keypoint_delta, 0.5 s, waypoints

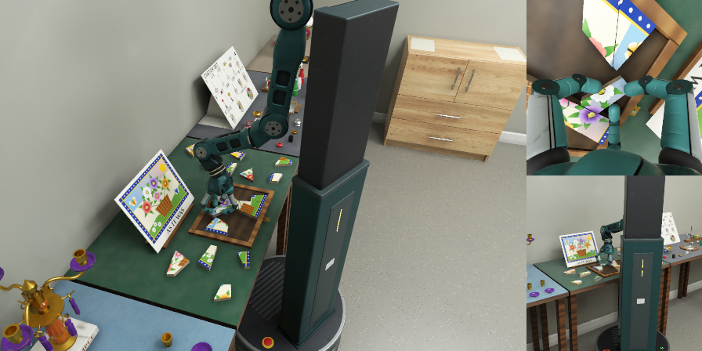R -153 934 974, -16 97 -16, -95 -10 31, 38, tips 0 -29 137, 21 12 134, -25 15 137. Base. Camera 952, 1 62 79, 100 -2 0

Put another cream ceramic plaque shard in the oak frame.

R500493501508500496492498502t500497500i507504503m498502500 B500500500
